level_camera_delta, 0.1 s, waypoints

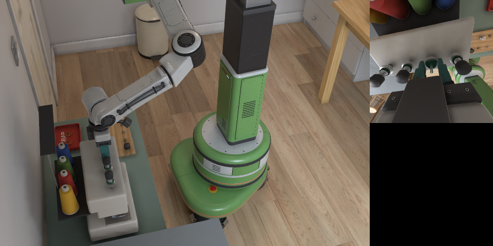R -270 1144 1070, 0 100 0, -25 0 97, 33. Base. Camera 2128, 0 69 73, 100 0 0

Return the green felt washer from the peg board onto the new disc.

R500500500500501500500 B500500500
